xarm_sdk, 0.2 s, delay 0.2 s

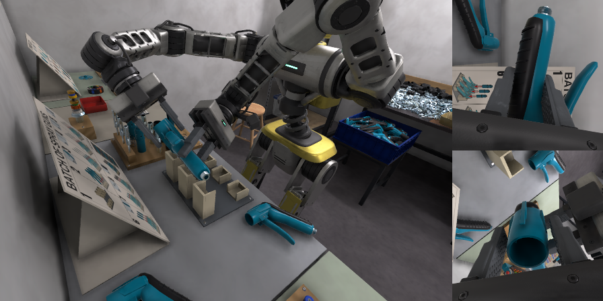R 496 15 239, -36 60 -71, -87 4 48, 51. L 488 96 221, 84 37 -40, 49 -18 86, 31. Base. Camera 672 426 497, -54 -63 -56, -80 60 8
right.set_servo_cartesian([495.9, 15.1, 239.5, 145.6, 30.8, -112.1])
right.set_gripper_position(394)
left.set_servo_cartesian([488.0, 96.1, 221.4, 115.0, -19.3, 105.0])
left.set_gripper_position(237)
base.move(0.0, 0.0, 0.0)

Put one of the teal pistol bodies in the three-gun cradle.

right.set_servo_cartesian([495.8, 15.8, 238.8, 145.7, 30.8, -112.1])
right.set_gripper_position(193)
left.set_servo_cartesian([487.9, 96.0, 221.6, 114.9, -19.3, 105.0])
left.set_gripper_position(139)
base.move(-0.2, 0.0, 0.0)
